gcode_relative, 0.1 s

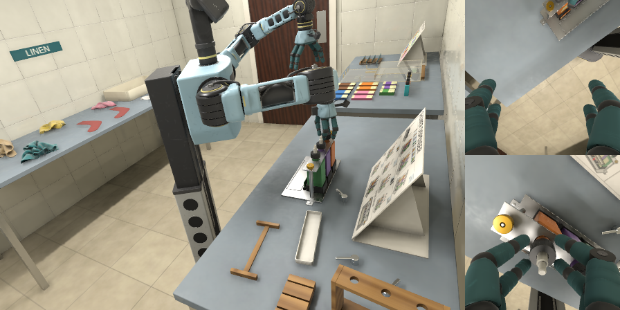R 449 60 163, 0 0 -100, 7 -100 0, 30, tips 19 -23 131, 19 23 131, -19 23 131, -19 -24 131. L 438 288 401, 0 0 -100, -93 -36 0, 112, tips 19 66 131, 19 -67 131, -19 -66 131, -19 66 131. Base. Camera 153 -1004 686, -7 89 -46, 99 -1 -17

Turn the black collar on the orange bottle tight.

T1 G91 G1 X0.2 Y0.1 Z-0.8 A-0.1 B0.1 C12.2 S30.3
T2 G91 G1 X0.0 Y0.0 Z0.0 A0.0 B0.0 C0.0 S111.4
